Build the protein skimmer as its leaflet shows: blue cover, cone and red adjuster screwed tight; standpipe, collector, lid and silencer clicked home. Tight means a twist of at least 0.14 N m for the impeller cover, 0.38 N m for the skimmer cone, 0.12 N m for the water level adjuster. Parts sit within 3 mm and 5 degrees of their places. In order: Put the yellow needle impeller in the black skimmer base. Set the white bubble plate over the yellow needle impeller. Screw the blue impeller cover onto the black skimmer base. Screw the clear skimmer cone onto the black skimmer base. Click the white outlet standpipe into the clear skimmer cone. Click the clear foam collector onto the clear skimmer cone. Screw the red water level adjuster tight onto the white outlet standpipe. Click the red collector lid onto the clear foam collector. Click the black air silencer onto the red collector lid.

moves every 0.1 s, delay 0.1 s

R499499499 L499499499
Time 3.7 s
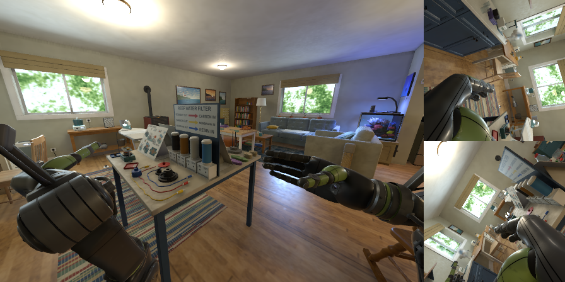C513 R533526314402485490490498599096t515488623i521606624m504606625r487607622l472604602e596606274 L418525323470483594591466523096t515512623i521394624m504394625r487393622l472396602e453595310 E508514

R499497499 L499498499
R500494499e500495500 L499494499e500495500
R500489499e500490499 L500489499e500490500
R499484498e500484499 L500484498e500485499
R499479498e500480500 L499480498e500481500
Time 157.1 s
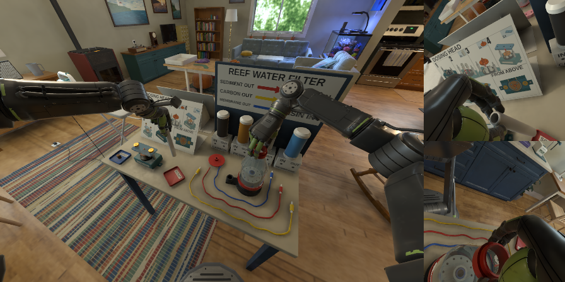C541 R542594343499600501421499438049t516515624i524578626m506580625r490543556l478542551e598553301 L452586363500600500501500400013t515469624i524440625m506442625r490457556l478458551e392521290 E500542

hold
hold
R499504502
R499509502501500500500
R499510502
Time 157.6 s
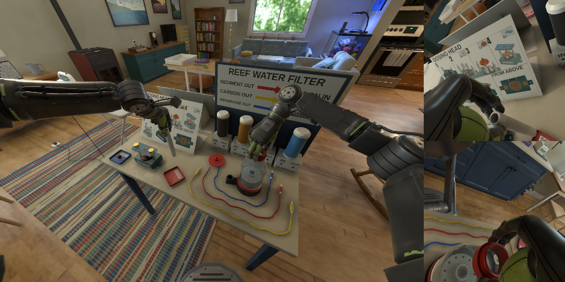C541 R542597343498600501421499438049t516515624i524578626m506580625r490543556l478542551e598555301 L452586363500600500501500400013t515469624i524440625m506442625r490457556l478458551e392521290 E500542

R499508502
R499508502
R499507501 Li498509497
R499504501
hold
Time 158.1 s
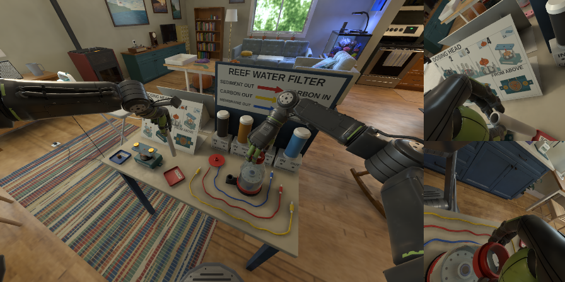C541 R542601344498600502421500438049t515515624i524578626m506580625r490543556l478542551e599557301 L452586363500600500501500400013t515469624i524441625m506442625r490457556l478458551e393521290 E500542

hold
hold
R500502500500511500500
R500502500500523500500
R500503500499535500500e531499472
R500503501499543500500
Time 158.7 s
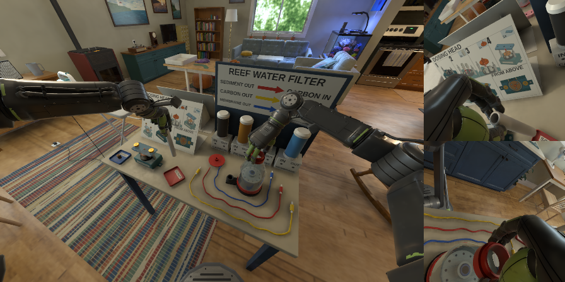C541 R542601344498600502412500452049t514515624i524578626m506580625r490543556l478542551e602558298 L452586363500600500501500400013t515469624i524441625m506442625r490457556l478458551e393521290 E500542

R500504501500547500500
R501504502500548500500
R501504502499546500500e523491471
R501505502500544500500
R501505502500542500500 Lt503490498
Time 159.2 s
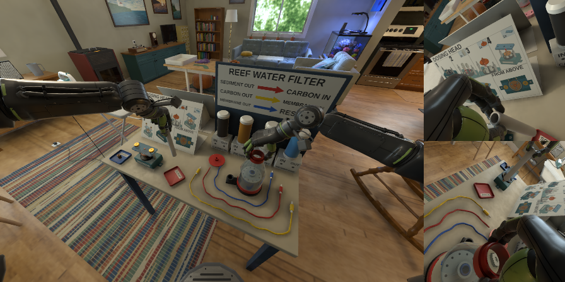C541 R542602344500600502405500533049t514516624i525579626m507581625r490543556l478542551e615554285 L453586363500600500501500400013t515469624i524441625m506442625r490457556l478458551e393521291 E500542

R502505502500542500500
R502506502499541500500
R501506502499543500500
R501507502499544499500
R502507502500546499500
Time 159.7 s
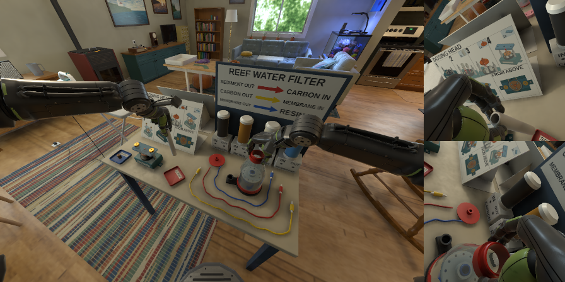C541 R541602344501600501455499589049t516516624i525579626m507581625r490543556l478542551e616553284 L453586363500600500501500400013t516470625i524441625m505443625r490457556l478458551e393521291 E500542

R502507501500549499500
R502508501499549500500
R502508501499549500500
R502508501499549499500e469499526
R502509500498547499500e471483523
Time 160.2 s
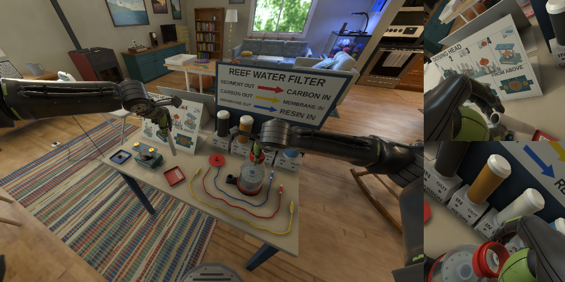C541 R541602345500600500539499592049t516515624i525579626m507580625r490543556l478542551e603555299 L453586363500600500501500400013t516470625i524441625m505443625r490457556l478458551e393521291 E500542

R502509500498543499500e474475517 Le502495500
R503509499498537499500t508539488e478476512 Lt501489497m501502499
R502509498498529499500e485481507
R502508497498522499500t515538488m497476494e489485504
R500508497498513500500e496493501
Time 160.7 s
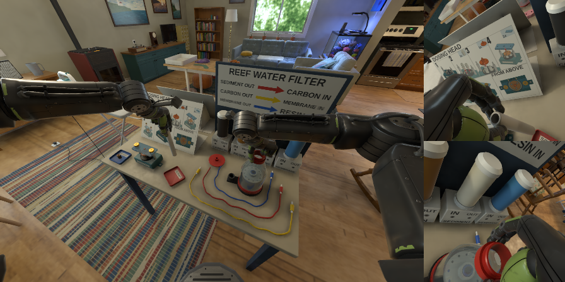C541 R542602345501600500589499545048t507517623i527578626m508582625r490543556l478542551e588543308 L453586363500600500501500400013t515470625i524441625m506442625r490457556l478458551e393521291 E500542

Rt517538488i495481496
hold
Rt519538488
hold
R499509500498505500500
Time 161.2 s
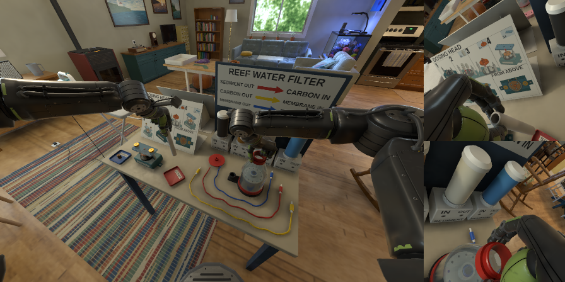C541 R542602345501600499593499536049t508517623i526578625m507582625r490543556l478542551e585541309 L453586363500600500501500400013t515470625i524441625m507442625r490457556l478458551e393521291 E500542

R498509500498508500500t519539487e502498499
R498510500499509501500e501496499
R498510500499510501500e499498500
R498510500499509500500t509537489m499477494e500500500
R498511500499507500500e502499499
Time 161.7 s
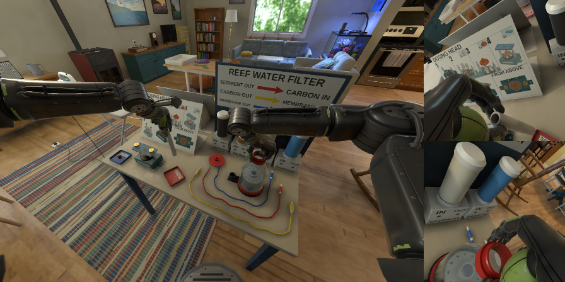C541 R543603345501600499596499528049t509517623i526578625m507582625r490543556l478542551e583539310 L452586363500600500501500400013t515470625i524441625m507442625r490457556l478458551e393521291 E500542

R498510500498505501500e502500499
hold
hold
R498510499499503501500
R498510499499507501500e502499499
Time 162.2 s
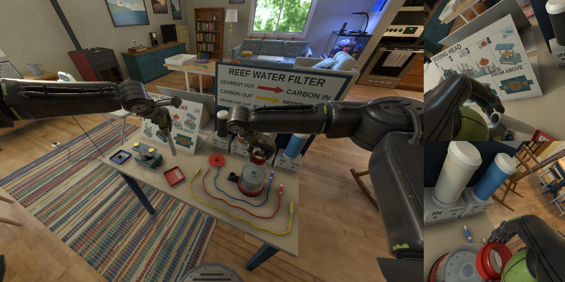C541 R543603345501600499597499523048t506517623i525578625m507583625r490543556l478542551e581537310 L453586363500600500501500400013t515470625i524441625m507442625r490457556l478458551e393521291 E500542

R498510499498511501500e498495500
R498511498498515501500e496493500
R498511498498516501500e496494500
R498510497498515501500e498497500
R498510497498512501500t517535491e499498500
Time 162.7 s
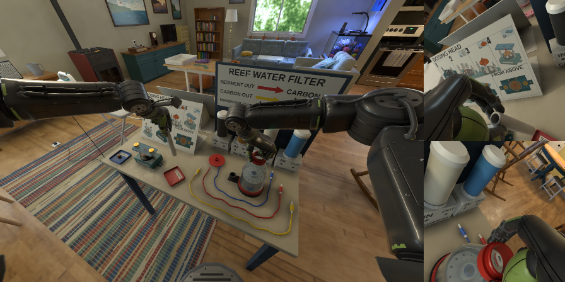C541 R543603345502600499600498505047t500519622i526577625m508584625r490543556l478542551e577533310 L453586363500600500501500400013t515470625i524441625m507442625r490457556l478458551e393521291 E500542

R497510498499508502500
hold
hold
R497510499498505502500
R497510499498508502500e501500500
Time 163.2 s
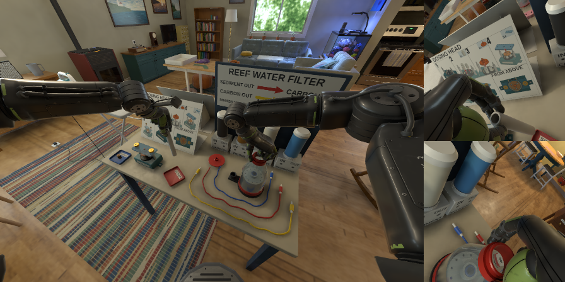C541 R543603345502600499600498496046t498519621i526576625m508584625r490543556l478542551e575532311 L452586363500600500501500400013t515470625i524441625m507442625r490457556l478458551e393521291 E500542

R497511498498510502500e501497499
R496511498499510502500e502499499
R496510498499509502500e504502499
R496510498498508502500
hold
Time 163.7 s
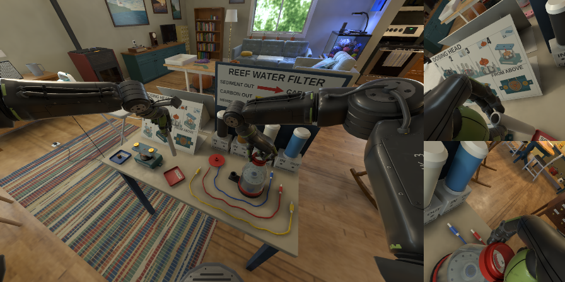C541 R543603345502600499599498485045t495519621i526575625m508583625r490543556l478542551e573530311 L452586363500600500501500400013t515470625i524441625m507442625r490457556l478458551e393521291 E500542

hold
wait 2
R497511500t511518499i498492499m499488498
Rt499500500i500499500m500499500
Rt500498500i500502500m500502500
Rt501496500i500504500m500504500
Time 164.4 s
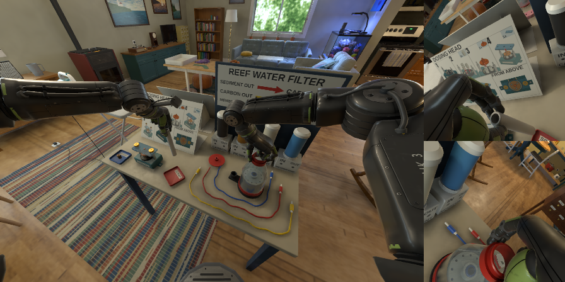C541 R543603345501600498598498482047t493519620i527576625m509585625r490543556l478542551e572530311 L452586363500600500501500400013t515470625i524441625m507442625r490457556l478458551e393521291 E500542

Rt506487501i499508500m499507500r500499502l500499501
Rt513489502i498508500m498508500r500497503l501497503
Rt515493503i498508500m498504500r500498506l500499504
R499501501t513499502i498502500m499498500l500499503
Rt508501502m499493501r500500503l500499506
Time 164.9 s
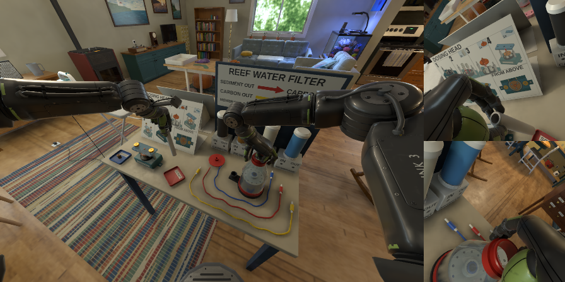C541 R543605344500600497598499480068t507507623i525587625m507593625r490540560l478540554e573531311 L452586363500600500501500400013t515470625i524441625m507442625r490457556l478458551e393521291 E500542

Rt505502501i499498501m500492501r500500503
Rm500495500r500500503
Rt502501500i500499500r499500504
Rm500496500r499500504
R498497502t501497500i500502500m500499500r500500502e506492496
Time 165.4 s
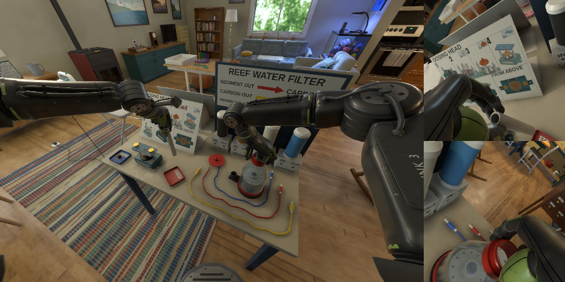C541 R543606344500600497598499480062t514509624i524585625m507587625r490540565l478539559e572531311 L453586363500600500501500400013t515470625i524441625m507442625r490457556l478458551e393521291 E500542

R498489502i500503500e504483494
R496477504501498500500t500495500i500505500m500503499e503478492
R494465507503495500500m500503499e504475490
R487461512506488500500
R478464519511478499500
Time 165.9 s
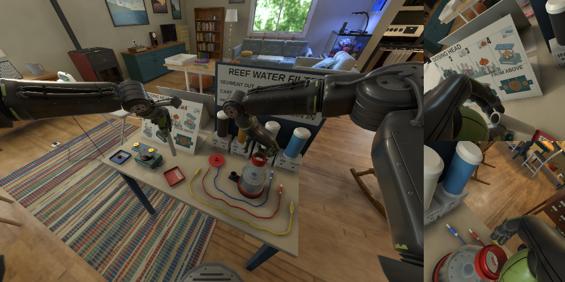C541 R541594346500600501599500485071t515504624i524590625m507590625r490540567l478539559e571523309 L452586363500600500501500400013t515470625i524441625m507442625r490457556l478458551e393521291 E500542

R470475515514472500500
R462487502515469502500
R458501488515469504500
R459513478515469506500e512494493
R464524474514469509500e516501495
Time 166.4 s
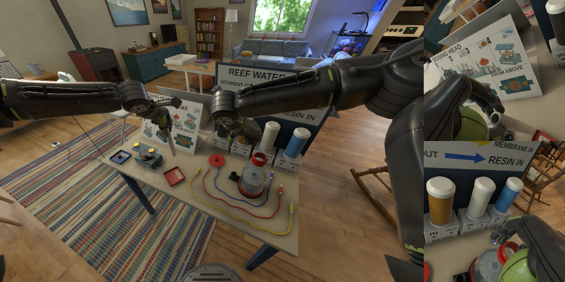C541 R522586347488596524592501539071t515504624i524590625m507591625r490540567l478539559e570515305 L453586363500600500501500400013t515470625i524441625m507442625r490457556l478458551e393521291 E500542

R471534474512469511500e523515500
R476541475510469512500e534540507 L503502501500502500500
R481547476508469513500e545563506 L510503501500505500500
R484550478508469514500e552577498 L523506500500511500500
R486552477508469515500e556588484 L536509499500518500500
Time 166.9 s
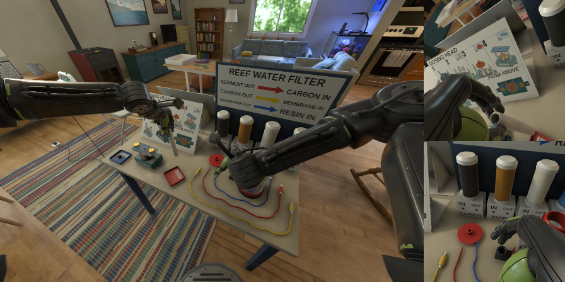C541 R507605332452584524553506585071t515504624i524590625m507591625r490540567l478539559e581530308 L456587363500600500496500400013t515470625i524441625m507442625r490457556l478458551e394521292 E500542

R487551478507471514500e555587468 L546510497500522500500
R489551479507472513500e548576458 L551512496500524500500t503488497
R491542484507476510500e535554460 L553510496500526500500
R495531489505484507500e522532471 L552512496500526500500t503487496i497510497m500504498
R497519495502491504500e514516481 L552512497500526500500t502485496
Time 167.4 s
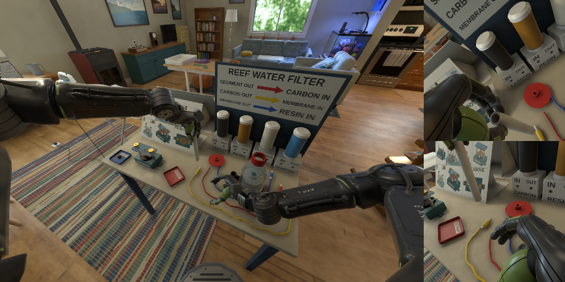C541 R498628319426567502504501600071t515504624i524590625m507591625r490540567l478539559e602569296 L482592360499600499453499412013t516469625i524441625m507442625r490457556l478458551e404524300 E500542

R499510500e509507488 L552512497500526500500t502484495i497512496m500505498
R500504502e507502492 L552512497500525500500t501485495
Re506500494 L553512497500525499500
L550514497500525499500
L545517497500523500500
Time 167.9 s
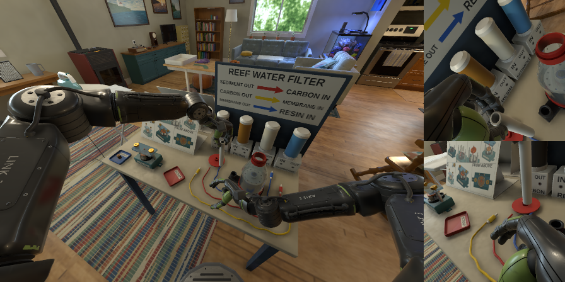C541 R498631318424565499499500600071t515504624i524590625m507591625r490540567l478539559e604574293 L512598358500600499417499444013t516469624i523440626m507443625r490457556l478458551e422533311 E500542

L533519498501516500500
L515519500501507500500
L501514501t501487496i499510496m499503498
L497507501500500499500t500490497i499509497m499502499
hold
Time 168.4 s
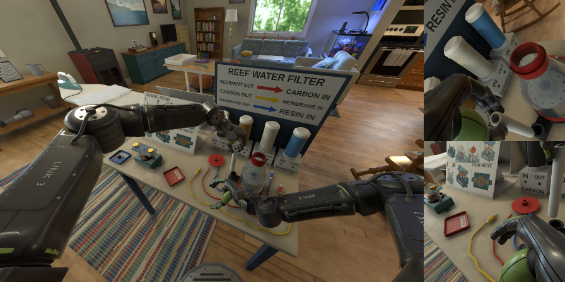C541 R498631318424565499499500600071t515504624i524590625m507591625r490540567l478539559e604574293 L523606357499600500408499460013t516470624i524441626m506443625r490457556l478458551e433544315 E500542

Lt501489497
hold
hold
L500502498
L502503495
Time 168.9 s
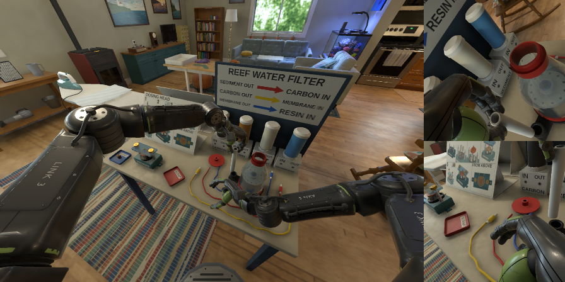C541 R498631318424565499499500600071t515504624i524590625m507591625r490540567l478539559e604574293 L524607357500600500408500460013t515470624i524441626m506443625r490457556l478458551e433545315 E500542

L503504494
L503503495500500499500e507494500
L501502497e507493500
hold
hold
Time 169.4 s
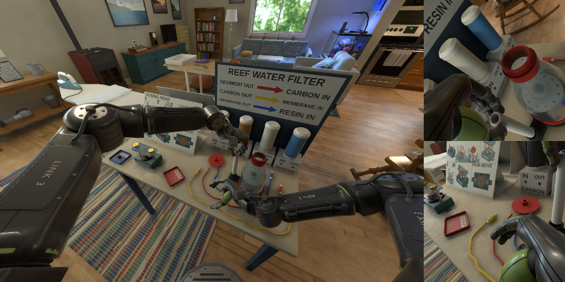C541 R498631318424565499499500600071t515504624i524590625m507591625r490540567l478539559e604573293 L525608354501600500408500460013t515470624i524441626m506443625r490457556l478458551e433543315 E500542

hold
hold
L499505502
L499509502
L499510502
L498508502
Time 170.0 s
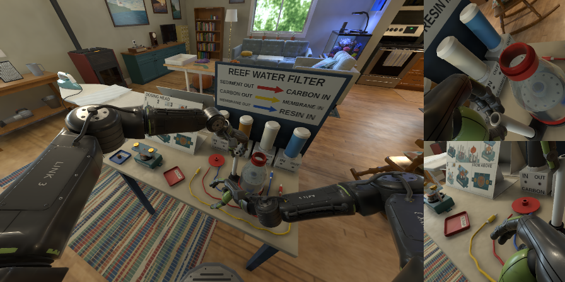C541 R498631318424565499499500600071t515504624i524590625m507591625r490540567l478539559e604573293 L525610354501600500408501460013t515470624i524441626m506443625r490457556l478458551e433544315 E500542

hold
L499502501
hold
hold
L499504502t502487497i498510497m500503499
L499508502t503481494i497513495m500506497
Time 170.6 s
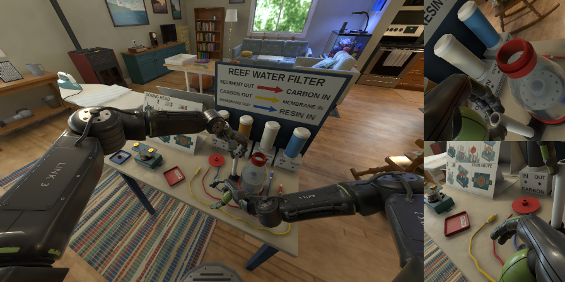C541 R498631318424565499499500600071t515504624i524590625m507591625r490540567l478539559e604573293 L525612354501600500408501460013t515470624i524441626m506443625r490457556l478458551e434546315 E500542

L498510501t503480494
L498510501t503479493i497515494m500508497
L499509501m500507497
L499510501t503477492i497515494m500508497
L498512501t503475490i496516493m500508496
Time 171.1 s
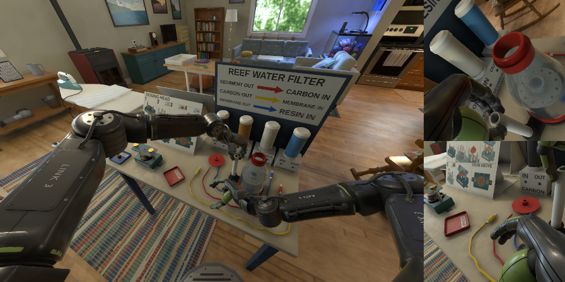C541 R498631318424565499499500600071t515504624i524590625m507591625r490540567l478539559e604573293 L525615354501600500408501460012t515469624i524442626m506443625r490457556l478458551e434548315 E500542

L498514501t504472490i496518493m499510496
R499501502500500500500 L498514501t504470488i496518492
Li497515494m499512494
hold
hold
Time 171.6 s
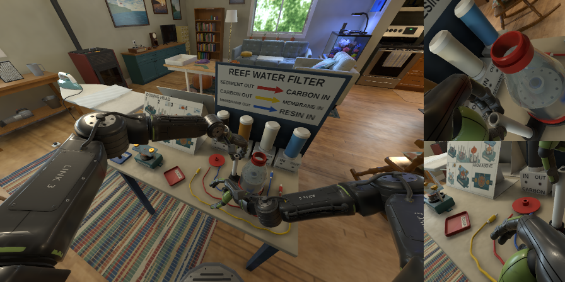C541 R498631319424565499499500600071t515504624i524590625m507591625r490540567l478539559e604574293 L526616355502600501408502460011t514470624i523442625m505445624r490457556l478458551e435549316 E500542

L497508501
L497504501
L498500501
L498497501500500500500
L498497501
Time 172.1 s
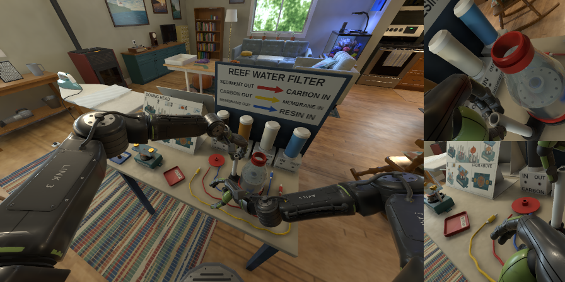C541 R498631319424565499499500600071t515504624i524590625m507591625r490540567l478539559e604574293 L525615354501600500408501460011t514469624i523442625m505444624r490457556l478458551e434549315 E500542

Lt503477492i498513496m501508496
Lt503476491i498514495m500509495
Lt504473490i498516494m500511494
R499501501 Lt503478492i498513495m500509495
Lt501493498i499504499m500503499
Lt500501500i499498500m500499500
Lt500503500i499496500m500496500
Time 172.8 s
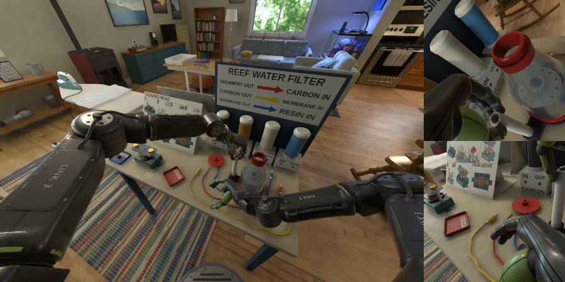C541 R498631318424565499499500600071t515504624i524590625m507591625r490540567l478539559e604574292 L525615354501600500408501460013t515470624i524441626m506444625r490457556l478458551e433548315 E500542

Lt500505500i500495500m500495500
Lt500505500i500492500m500491500r500502504l501502503
Lt500503500i500495500r500501504l500501503
Lt501499500m501496500r500502507l501502505
Li500501499l500501502
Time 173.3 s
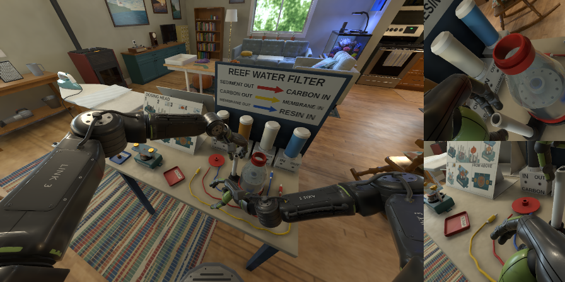C541 R498631318424565499499500600071t515504624i524590625m507591625r490540567l478539559e604574293 L525614354501600500408501460027t514475624i524433626m506434625r490459559l478459554e433548315 E500542

Lr500500504l500500502
Lt500499500r500500502l500500502
Lr500500502
Lr500500502
L499499501t500502500i500497500m500497500r500500502l500500502
L499492501e507488500
L497481501t500505500i500495500m500495500
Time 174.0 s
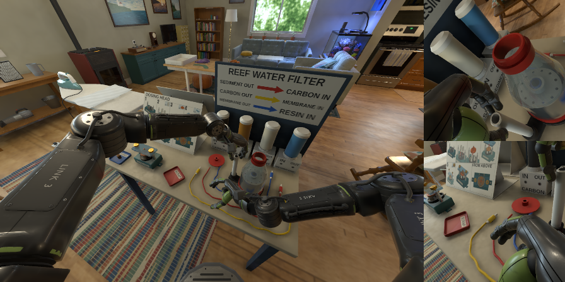C541 R498631318424565499499500600071t515504624i524590625m507591625r490540567l478539559e604574293 L525614354501600500408501460025t515473624i524434625m507434625r490459565l478460558e433548315 E500542

L491468501497497498500l501501501
R499499501 L482458501493491496500
R498492503498499497500 L466457502487484492500
R497482505496498494500 L453461502482479487500e456485487
R495468508494496490500 L447465502481476484500
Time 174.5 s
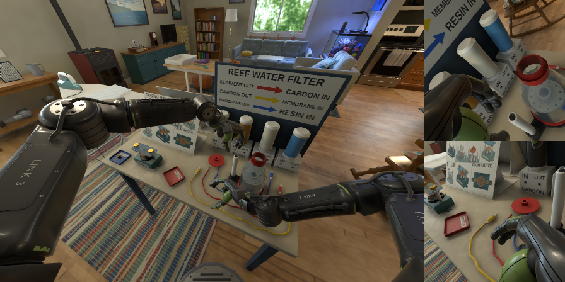C541 R498630319425566498499501600071t515504624i524590625m507591625r490540567l478539559e603572294 L517597354508599491414502448034t515478624i524429625m507429625r490459566l479461560e423540313 E500542

R496456510493495487500 L447466502483476483500
R498447510494494489500e493421506 L447466501483476482500
R499444509496494495500e500426492 L447465500484476481500
R499443510499494500500e507439481 L448466499486476481500
R500443511501493503500e510449474 L451468499488477481500
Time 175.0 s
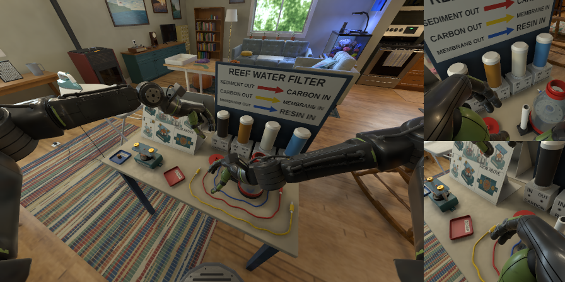C541 R499607322438577485491511599071t515504624i524590625m507591625r490540567l478539559e599538300 L491576353548584474448503415034t515478624i524429625m507429625r490459566l479461560e394538298 E500542

R500444512502493506500e510454470 L462476500492483484500
R500445511502494507500e512465470 L475486501495489489500
R500447511503494508500e516480472 L487494502497494495500
R500451511504494509500e519495477
R500464508503495507500e517502482
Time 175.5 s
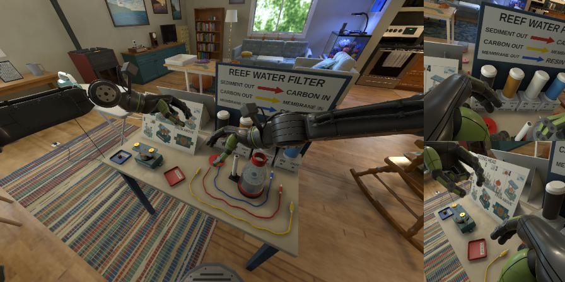C541 R499576328432571481478506597071t515504624i524590625m507591625r490540567l478539559e602516288 L475564352573566481475500403035t515478624i524429625m507429625r490459566l479461560e380539284 E500542

R499477505502497504500e513503487
R498490502501499502500e510504491
R498497501e509503493 L497500501
hold
hold
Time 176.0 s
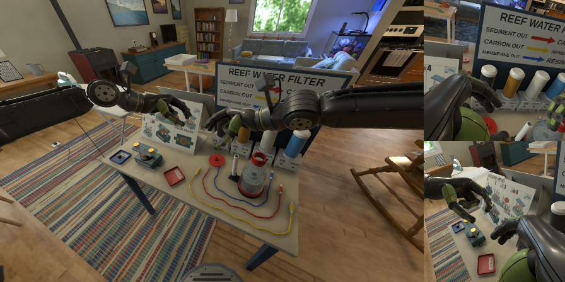C541 R499564330428566480473500596071t515504624i524590625m507591625r490540567l478539559e605516285 L475564352573566481475500403035t515478624i524429625m507429625r490459566l479461560e380539283 E500542

hold
hold
R498502501
hold
hold
hold
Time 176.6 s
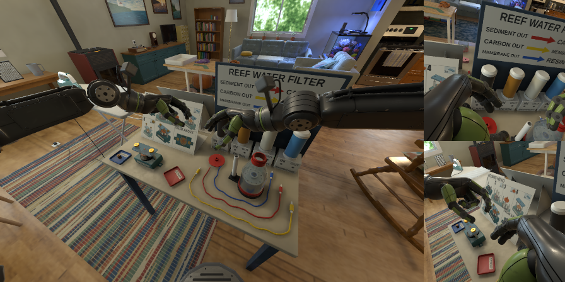C541 R499564330428566480473500596071t515504624i524590625m507591625r490540567l478539559e605516285 L475564352573566481475500403035t515478624i524429625m507429625r490459566l479461560e380539284 E500542

B499499501
B496497505
B492494511
B487489517
B482485522
B477481528
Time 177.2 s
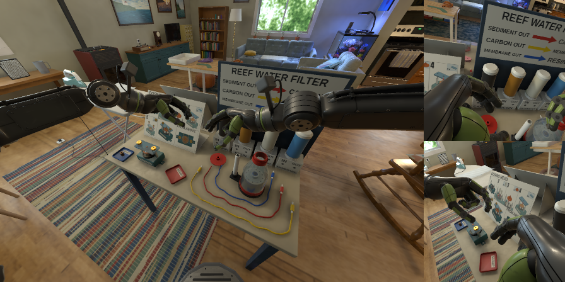C541 R499564329428566480473500596071t515504624i524590625m507591625r490540567l478539559e607516283 L476565351573566481475499403035t515478624i524429625m507429625r490459566l479461560e381538282 E500542

B472477533
B468473538
L504497494501500500500 B465470542
B461466547
B458464552
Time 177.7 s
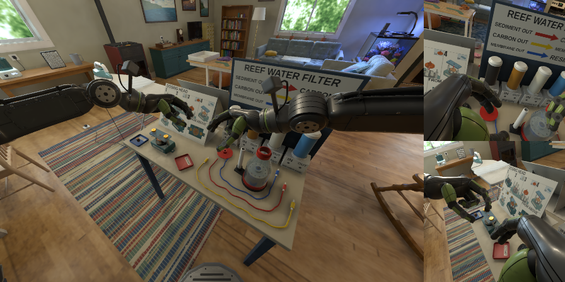C541 R501564328428566480473500596071t515504624i524590625m507591625r490540567l478539559e610516280 L478564350573566481475500403035t515478624i524429625m507429625r490459566l479461560e383537281 E500542

B455461557
B454459559
B451456562
B449454565
L503498498 B448453567
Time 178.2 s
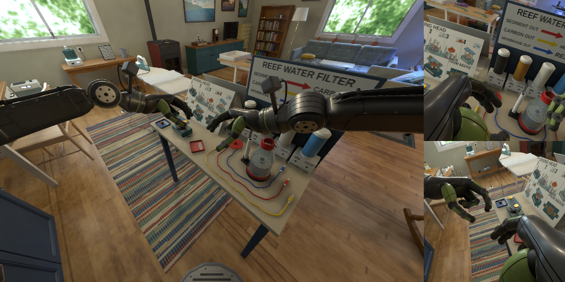C541 R501564328428566480473500596071t515504624i524590625m507591625r490540567l478539559e610516280 L477564350573566481475500403035t515478624i524429625m507429625r490459566l479461560e383538281 E500542

B447453568
B446453568
R500500500 B446451569
B446451569
B446452569
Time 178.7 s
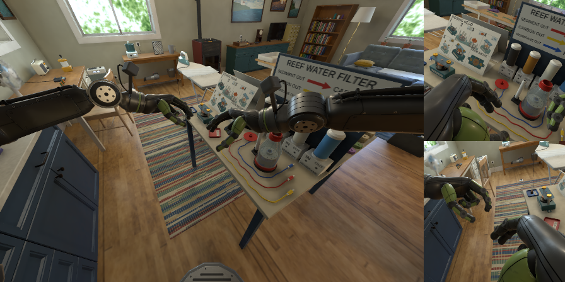C541 R501564328428566480473500596071t515504624i524590625m507591625r490540567l478539559e610516281 L477564351573566481475500403035t515478624i524429625m507429625r490459566l479461560e383538281 E500542

B447453568
B448454566
B449455564
B451457562
B454459559
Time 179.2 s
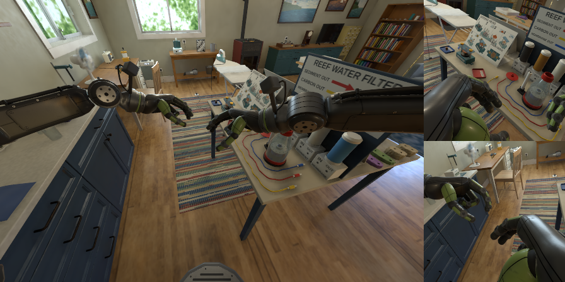C541 R501564328428566480473500596071t515504624i524590625m507591625r490540567l478539559e610516281 L477564351573566481475500403035t515478624i524429625m507429625r490459566l479461560e383538281 E500542

B457462555
B460464552
B463468547
B466472542
B470475537
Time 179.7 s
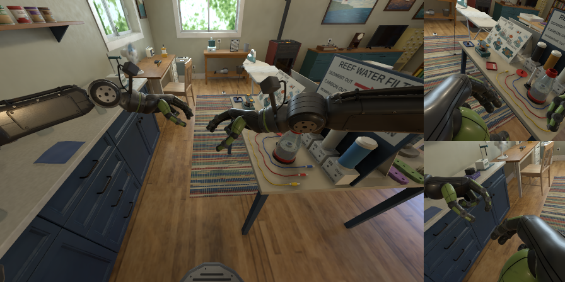C541 R501564328428566480473500596071t515504624i524590625m507591625r490540567l478539559e609516281 L477564351573566481475500403035t515478624i524429625m507429625r490459566l479461560e382538282 E500542

B474478532
B478482527
B483486521
B488490515
B493494509
